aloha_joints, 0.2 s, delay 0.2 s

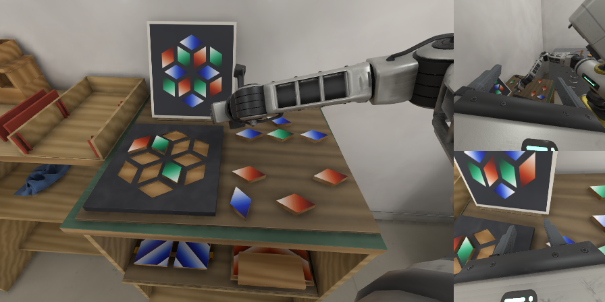R joints 92 51 -110 105 -150 55 86, 592 -248 87, 79 -7 -61, -9 -100 0, 57. L joints 75 42 -12 88 -48 86 -47, 402 184 503, -3 -100 -7, -93 5 -37, 110. Torso joints 412. Base. Head -25 43. Camera 115 -35 430, 66 -31 -68, -42 -91 0
[1.302, 0.727, -0.215, 1.535, -0.833, 1.509, -0.815, 1.00, 1.603, 0.893, -1.915, 1.827, -2.612, 0.958, 1.502, 0.52, 0.412, 0.000, 0.000, 0.000, -0.433, 0.752]

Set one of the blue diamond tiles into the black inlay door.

[1.285, 0.730, -0.210, 1.546, -0.832, 1.507, -0.821, 1.00, 1.645, 1.189, -2.005, 1.778, -2.498, 0.543, 1.142, 0.52, 0.416, 0.000, 0.000, 0.000, -0.433, 0.752]
